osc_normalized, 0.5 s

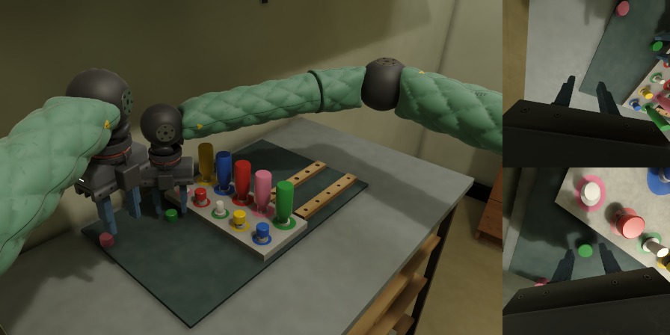R 881 71 41, 0 0 -100, -68 -73 0, 46. L 756 258 182, 0 -1 -100, 15 -99 1, 41. Base. Camera 236 523 610, 57 -64 -51, -74 -67 1

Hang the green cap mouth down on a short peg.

[-0.006, 0.003, -0.067, 0.000, 0.000, 0.000, 0.16, 0.001, 0.002, 0.001, 0.000, 0.000, 0.000, 0.25, 0.000, 0.000, 0.000]
